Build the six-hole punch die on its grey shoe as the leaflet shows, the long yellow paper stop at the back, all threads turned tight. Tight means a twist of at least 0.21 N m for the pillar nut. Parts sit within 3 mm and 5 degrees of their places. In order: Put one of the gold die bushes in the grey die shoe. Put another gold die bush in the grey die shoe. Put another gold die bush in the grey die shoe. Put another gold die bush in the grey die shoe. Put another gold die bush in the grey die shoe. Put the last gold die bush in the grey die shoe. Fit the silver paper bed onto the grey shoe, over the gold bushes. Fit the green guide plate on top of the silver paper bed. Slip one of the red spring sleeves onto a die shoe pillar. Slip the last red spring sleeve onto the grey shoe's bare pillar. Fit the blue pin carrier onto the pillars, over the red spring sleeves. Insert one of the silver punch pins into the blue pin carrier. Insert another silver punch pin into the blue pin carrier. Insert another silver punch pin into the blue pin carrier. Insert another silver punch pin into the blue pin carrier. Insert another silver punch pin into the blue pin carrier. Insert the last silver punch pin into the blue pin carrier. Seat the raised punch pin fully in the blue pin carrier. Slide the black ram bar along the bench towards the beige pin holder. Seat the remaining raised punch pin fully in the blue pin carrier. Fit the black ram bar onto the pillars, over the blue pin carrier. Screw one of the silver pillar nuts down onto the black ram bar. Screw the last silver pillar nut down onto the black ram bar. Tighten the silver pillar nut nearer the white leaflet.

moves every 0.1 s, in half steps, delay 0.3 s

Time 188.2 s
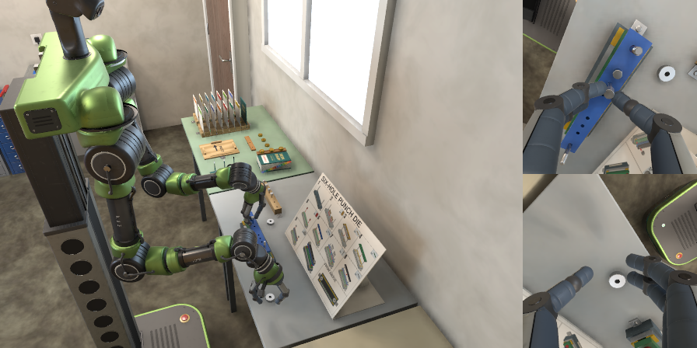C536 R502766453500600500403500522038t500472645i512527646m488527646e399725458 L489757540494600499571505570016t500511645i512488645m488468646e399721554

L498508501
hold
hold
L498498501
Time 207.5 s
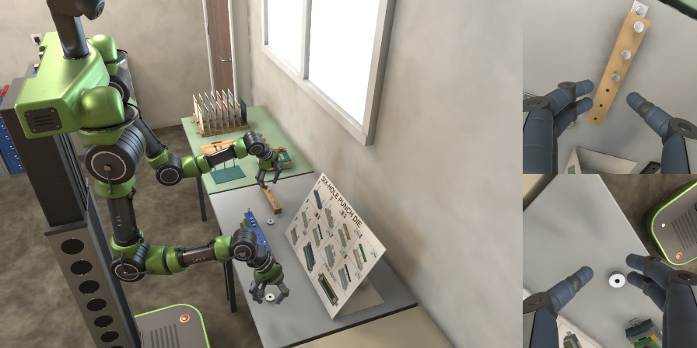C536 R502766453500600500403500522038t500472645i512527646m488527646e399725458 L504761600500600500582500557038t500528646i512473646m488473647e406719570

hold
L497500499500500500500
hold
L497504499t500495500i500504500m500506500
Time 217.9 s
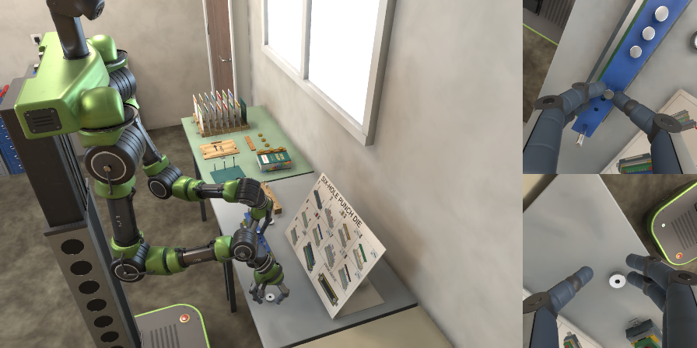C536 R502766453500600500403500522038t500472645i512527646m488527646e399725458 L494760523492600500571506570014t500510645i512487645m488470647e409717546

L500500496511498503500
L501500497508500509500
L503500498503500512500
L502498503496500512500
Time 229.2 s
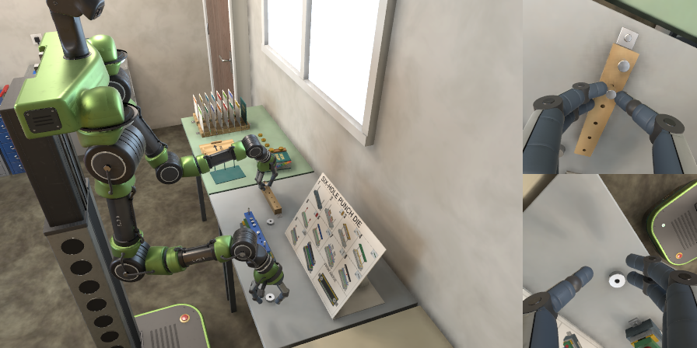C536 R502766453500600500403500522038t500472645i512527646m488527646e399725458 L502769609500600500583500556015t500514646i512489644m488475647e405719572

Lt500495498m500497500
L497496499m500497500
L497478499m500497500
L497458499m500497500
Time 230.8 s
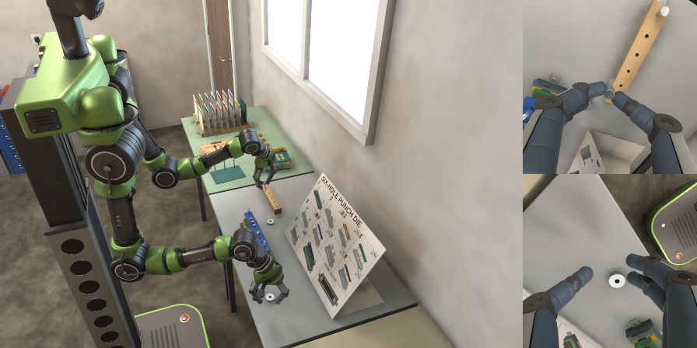C536 R502766453500600500403500522038t500472645i512527646m488527646e399725458 L500749585500600500580500560016t500511645i512488645m488468647e404720566

L488486359498492501500
L488488359498492501500
L488492359
L488496359500494500500
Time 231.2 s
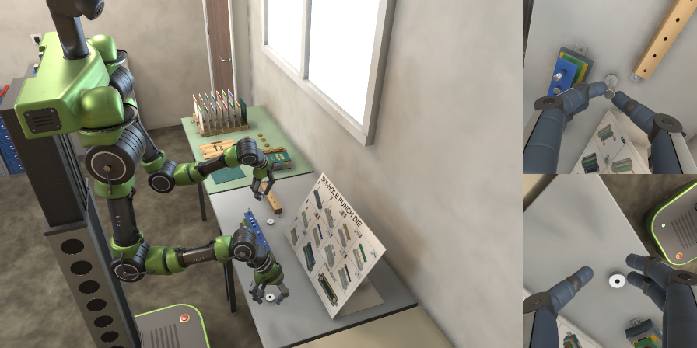C536 R502766453500600500403500522038t500472645i512527646m488527646e399725458 L498746559500600500577500564016t500511645i512488645m488468647e404720558

L487500362500492500500
L489506368500492500500
L490510386497494499500
L491518409497494499500
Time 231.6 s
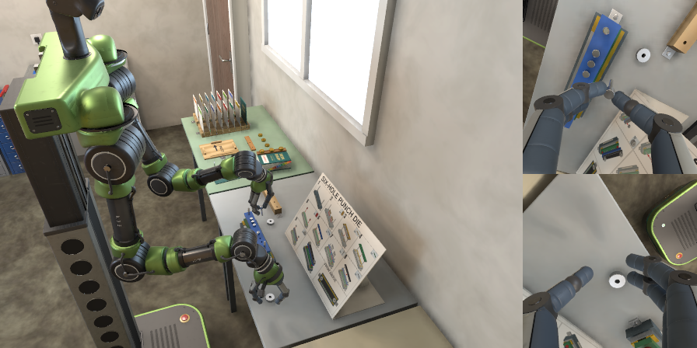C536 R502766453500600500403500522038t500472645i512527646m488527646e399725458 L497745539500600501575500567016t500511645i512488645m488468647e406719553

L494524440
L494530468
L496522486
hold
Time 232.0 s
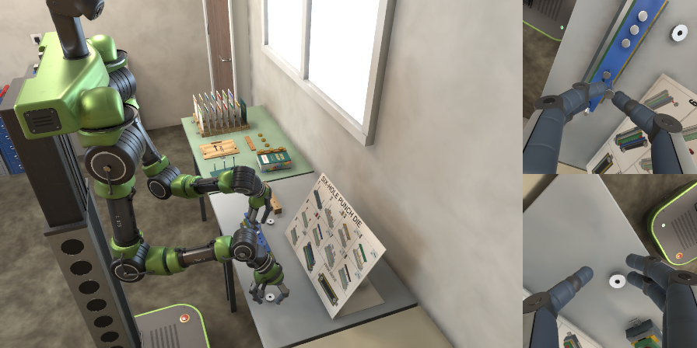C536 R502766453500600500403500522038t500472645i512527646m488527646e399725458 L495748520500600500572500570016t500511645i512488645m488468647e409717545

L497504499
hold
hold
hold
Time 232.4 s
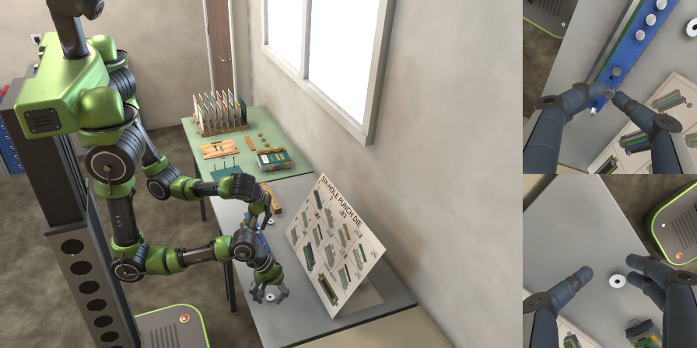C536 R502766453500600500403500522038t500472645i512527646m488527646e399725458 L495751518500600500571500570016t500511645i512488645m488468647e408717545

hold
hold
L498498504
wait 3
L498498501500500504500
L499498503498500508500
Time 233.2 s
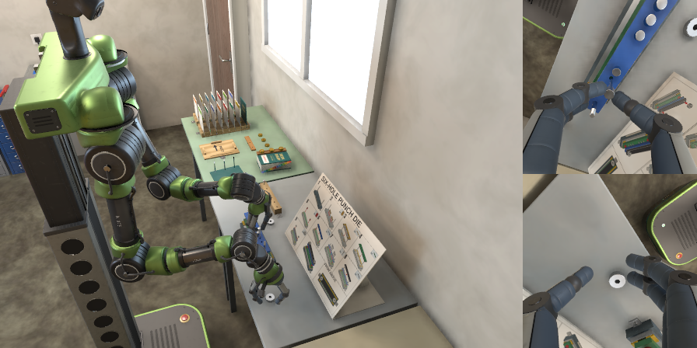C536 R502766453500600500403500522038t500472645i512527646m488527646e399725458 L495751519500600500571500570016t500511645i512488645m488468647e408717545

L502498503497500511500
L500498504497500511500
L500496504498500508500
hold
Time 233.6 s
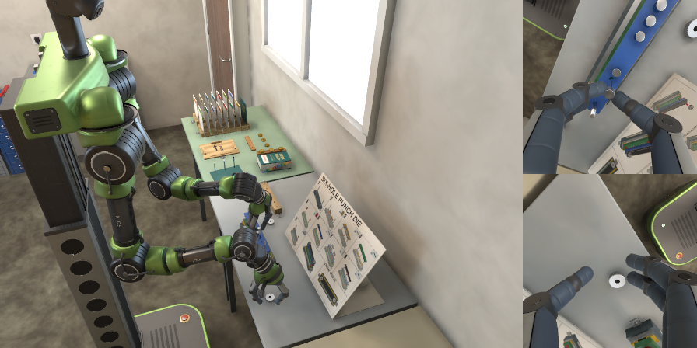C536 R502766453500600500403500522038t500472645i512527646m488527646e399725458 L495751519497600499571502570016t500511645i512488645m488468647e409717545

L498498501
hold
hold
L497502502
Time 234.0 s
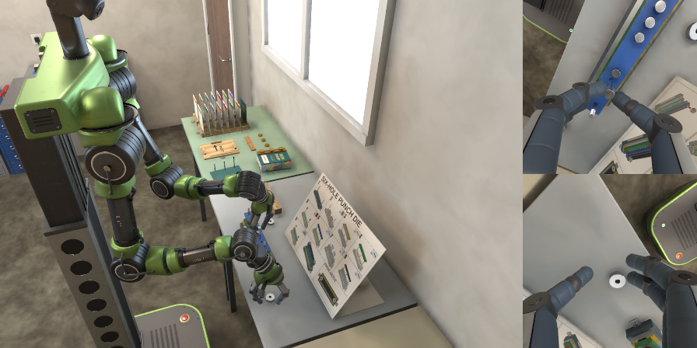C536 R502766453500600500403500522038t500472645i512527646m488527646e399725458 L495751519493600498571506570016t500511645i512488645m488468647e411716544

L497504502499500498500
L497506502
L497506502
hold
L498506501
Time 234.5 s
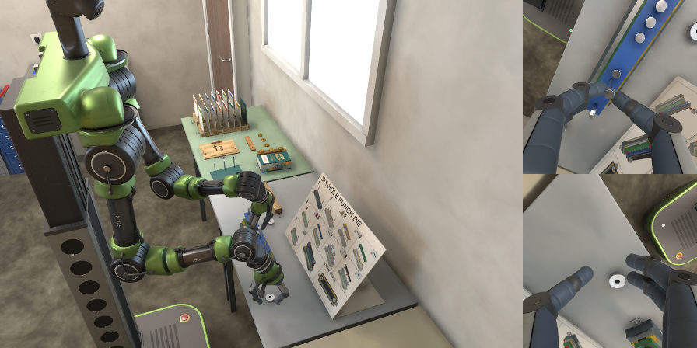C536 R502766453500600500403500522038t500472645i512527646m488527646e399725458 L495751519493600498571506570016t500511645i512488645m488468647e411716544

L498506501
L498506501
L498504501
hold
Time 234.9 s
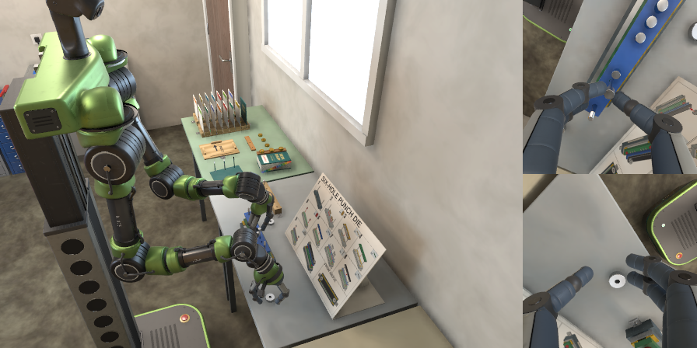C536 R502766453500600500403500522038t500472645i512527646m488527646e399725458 L495752519493600498571506570016t500511645i512488645m488468647e411716545

hold
hold
L497506502
L497512502
L497520502
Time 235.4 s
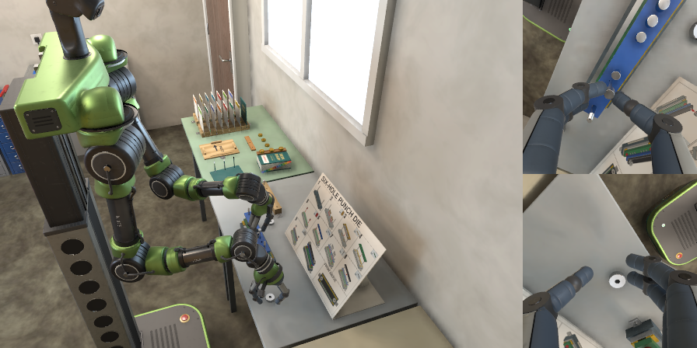C536 R502766453500600500403500522038t500472645i512527646m488527646e399725458 L496753519493600498571506570016t500511645i512488645m488468647e411716545

L497526502
L497526499
L497524499
L498518501
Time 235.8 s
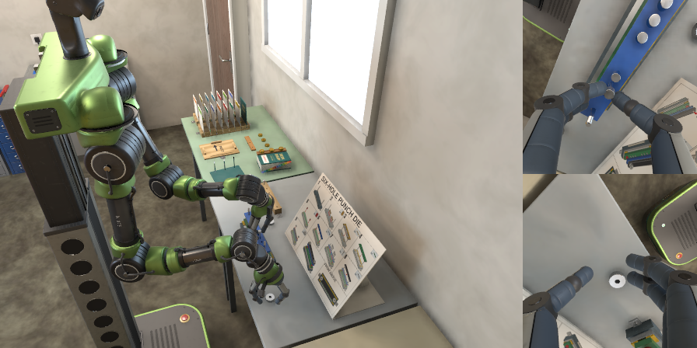C536 R502766453500600500403500522038t500472645i512527646m488527646e399725458 L495756519493600498571506570016t500511645i512488645m488468647e410716545

L498514501
hold
hold
hold
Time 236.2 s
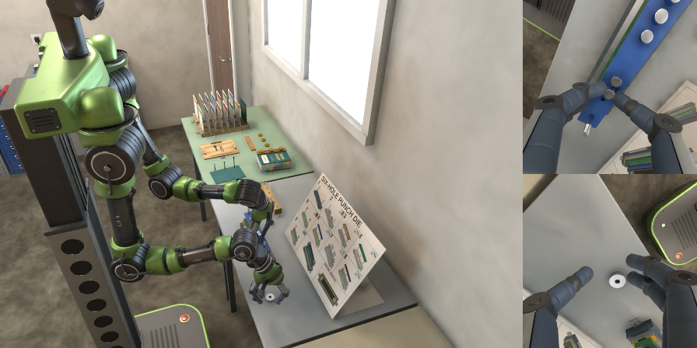C536 R502766453500600500403500522038t500472645i512527646m488527646e399725458 L495760519493600498571506570016t500511645i512488645m488468647e410717545

hold
L497500502t500500501i500502499
Lt500499500i500501500
Lt500501500i500498500m500498500
L498498501t500502499i500497500m500497500
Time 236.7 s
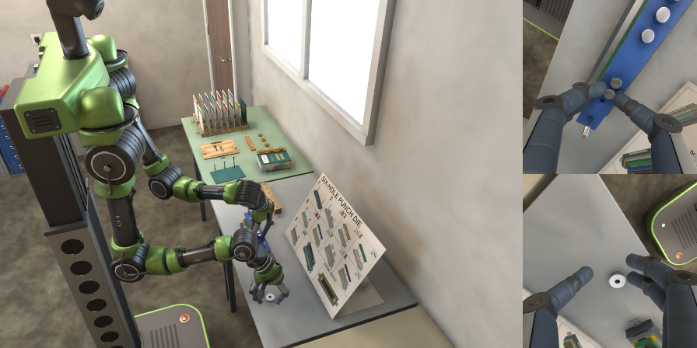C536 R502766453500600500403500522038t500472645i512527646m488527646e399725458 L495760519493600498571506570016t500511645i512488645m488468647e410717545

L498484501t500504499i500496500m500495500
L497470502t500513500i500490501m500492500
L494462506501500497500t500515500i500489501m500494500
L490466514502500492500i500490501m500499500
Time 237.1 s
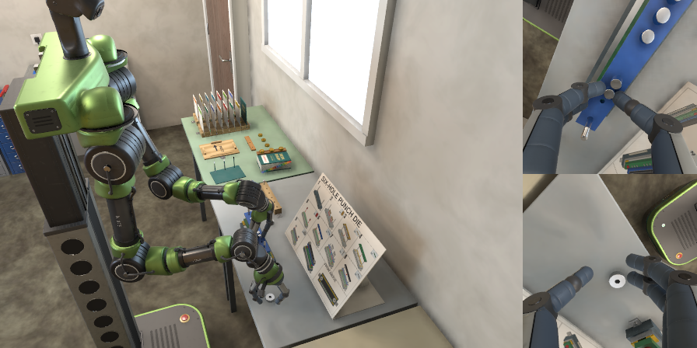C536 R502766453500600500403500522038t500472645i512527646m488527646e399725458 L495760519493600498571506570018t500512646i512486645m488467647e409717545

L487478520503500489500m500503500
L484490524504500488500m500506500
L488498519m500507500
Lm500507500
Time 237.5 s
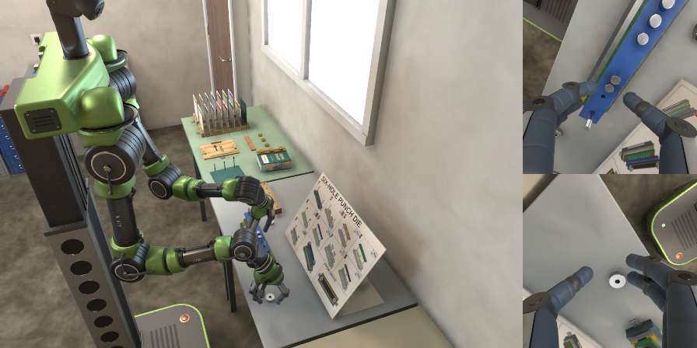C536 R502766453500600500403500522038t500472645i512527646m488527646e399725458 L495756520495600498571505570040t500526645i512476646m488460647e409717545

Lm500507500
Lm500506500
hold
hold
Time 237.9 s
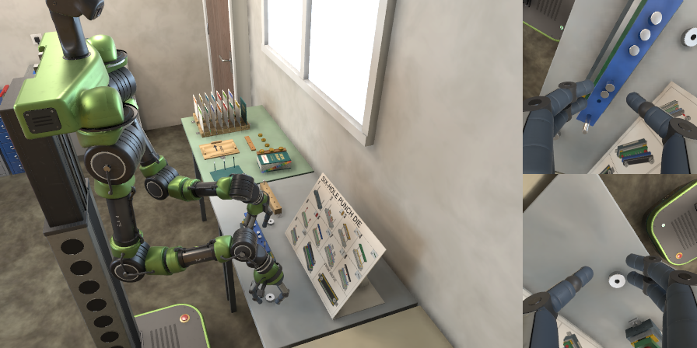C536 R502766453500600500403500522038t500472645i512527646m488527646e399725458 L493755523500600500571500570040t500528645i512474646m488467647e405719547

L497508499t500495500i500504500m500505500
L497516499m500505500
L496522498i500504500m500505500
L497522499t500495500i500504500m500505500
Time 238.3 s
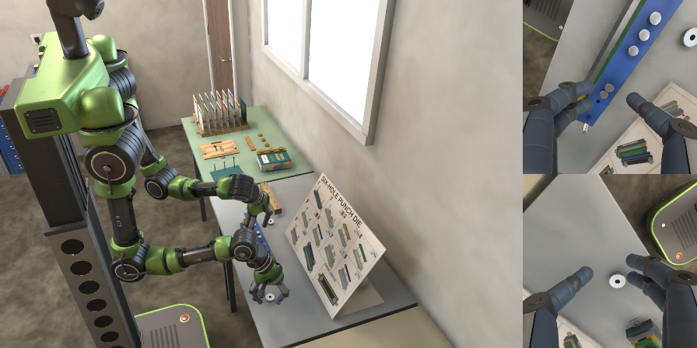C536 R502766453500600500403500522038t500472645i512527646m488527646e399725458 L494755523500600500571500570038t500528645i512474646m488473647e405719547

L497518499t500498500i500501500m500502500
L498514501t500496499i500503499m500503499
Lt500499500i500501500m500501500
Lt500496499i500503499m500504499
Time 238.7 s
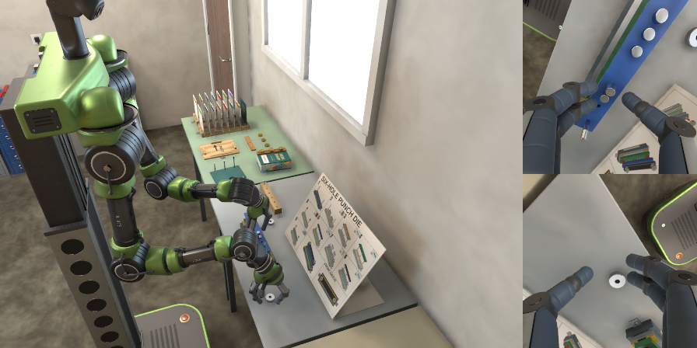C536 R502766453500600500403500522038t500472645i512527646m488527646e399725458 L494759523500600500571500570025t500521645i512479646m488479647e405719548

Lt500500501i500499500m500501500
Lt500497499i500502500m500503499
Lt500501500i500499500m500500501
Li500501501
Lt500498501i500503500m500497501
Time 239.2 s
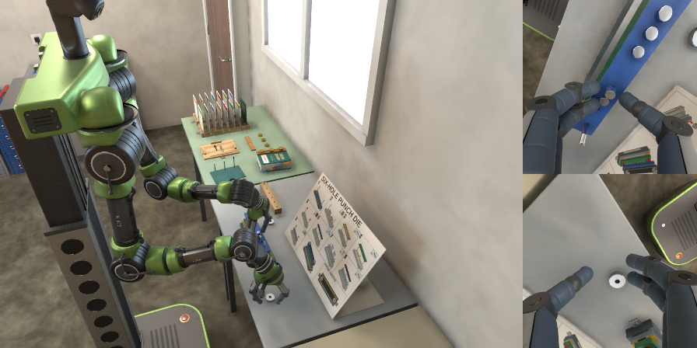C536 R502766453500600500403500522038t500472645i512527646m488527646e399725458 L494760523500600500571500570021t500519645i512480646m488481646e404719548

Lt500498501m500498500
Li500504499
Lt500498501i500504499m500498500
Li500504499
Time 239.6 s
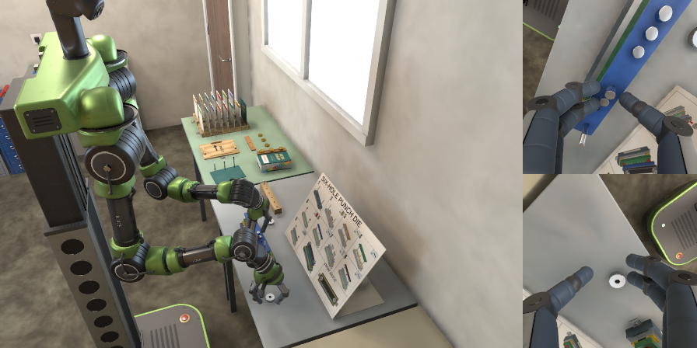C536 R502766453500600500403500522038t500472645i512527646m488527646e399725458 L494760523500600500571500570021t500519645i512481646m488481647e404719548

Lm500498500
Lt500497500i500503499
Li500503499m500498499
Lt500497499i500503499
Lt500496500m500498500
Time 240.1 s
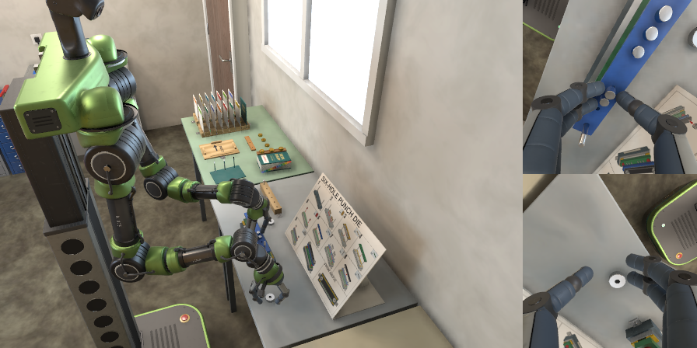C536 R502766453500600500403500522038t500472645i512527646m488527646e399725458 L494760523500600500571500570016t500516646i512486645m488478647e404719548

Lt500497499i500503499m500497500
Lt500497500m500496501
Lt500496499
Lt500495499i500502500m500497501
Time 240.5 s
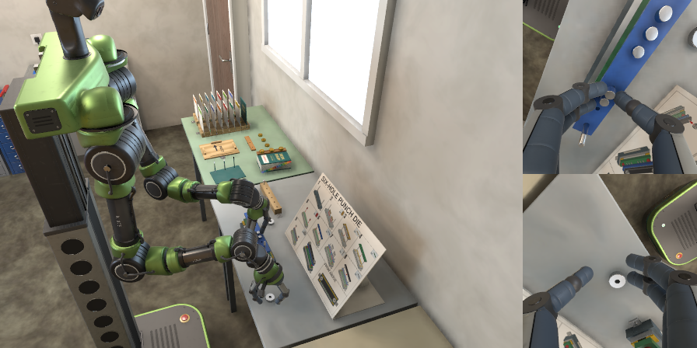C536 R502766453500600500403500522038t500472645i512527646m488527646e399725458 L494760523500600500571500570013t500513646i512488644m488477646e404719548

Lt500495498m500497500
L497498502
L498496504t500497499
hold
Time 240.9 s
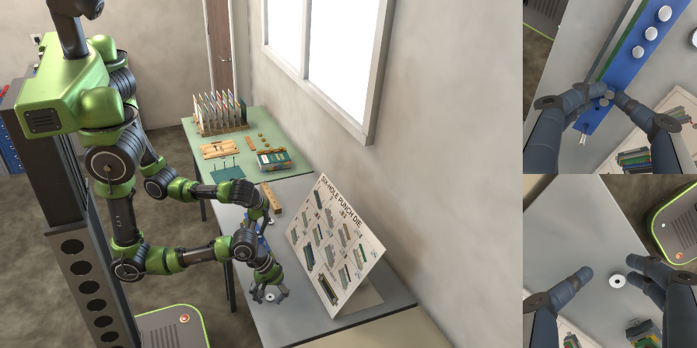C536 R502766453500600500403500522038t500472645i512527646m488527646e399725458 L494760523500600500571500570013t500511646i512488645m488473647e404719548

hold
L499500503
L499502503
L498504501
